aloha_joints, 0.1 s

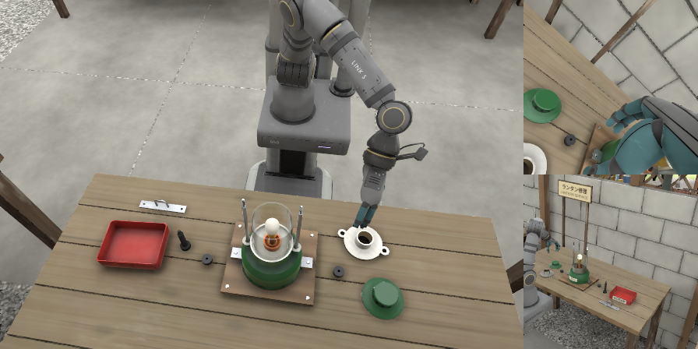R joints 6 19 47 103 -57 53 82, 486 197 203, 0 -4 -100, 97 -25 1, 56, tips 13 5 104, 18 73 106, 3 74 105. Torso joints 476. Base. Camera 907 44 868, -59 -11 -80, -15 99 -2
[0.113, 0.329, 0.817, 1.804, -1.000, 0.930, 1.429, 0.69, 0.013, 0.005, 0.104, 0.018, 0.073, 0.106, 0.003, 0.074, 0.105, 0.476, 0.000, 0.000, 0.000]

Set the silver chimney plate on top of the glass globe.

[-0.034, 0.445, 0.743, 1.870, -1.167, 0.907, 1.716, 0.70, 0.013, 0.005, 0.104, 0.018, 0.074, 0.105, 0.003, 0.073, 0.105, 0.476, 0.000, 0.000, 0.000]
